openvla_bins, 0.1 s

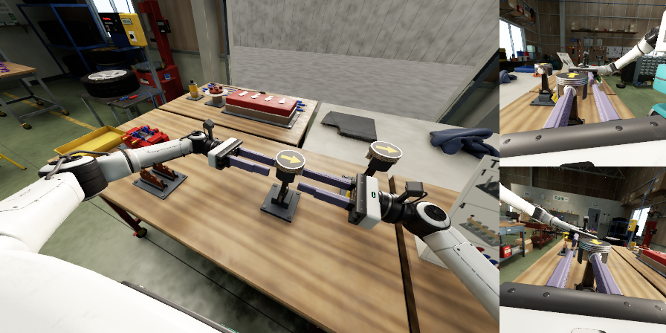R 148 36 447, -90 -31 32, 44 -62 65, 44. L 54 -1 478, 90 31 -32, -44 48 -76, 44. Base. Head 19 44. Camera 508, 0 -72 -69

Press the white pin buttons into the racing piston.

128 128 128 128 128 128 87 129 129 129 138 131 124 88 128 128 128 128 128
